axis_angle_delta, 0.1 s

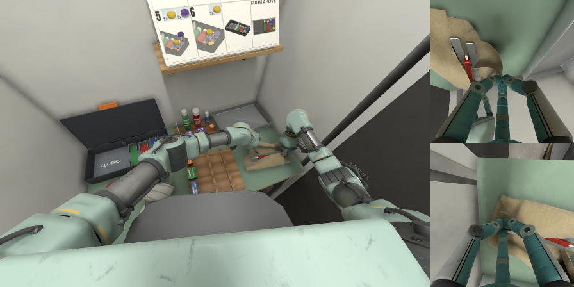R 485 -423 847, -8 -17 -98, 18 97 -18, 0, tips 0 -5 147, 6 3 148, -7 6 150. L 540 -260 882, 36 -51 -78, 76 65 -7, 0, tips 0 8 148, 6 -5 149, -3 -1 147. Base. Head -5 55. Camera 99 -10 1531, 57 -5 -82, -9 -100 0

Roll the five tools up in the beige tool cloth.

right position: 0.0 0.0 0.0; gripper: 3.4; thumb: 0.0 2.5 -1.6; index: -2.8 -1.6 -2.4; middle: 3.4 -2.1 -2.8
left position: -0.9 -0.1 0.6; gripper: 3.5; thumb: 0.0 -2.6 -1.7; index: -3.3 2.1 -2.8; middle: 2.7 1.5 -2.3
base: 0.0 0.0 0.0
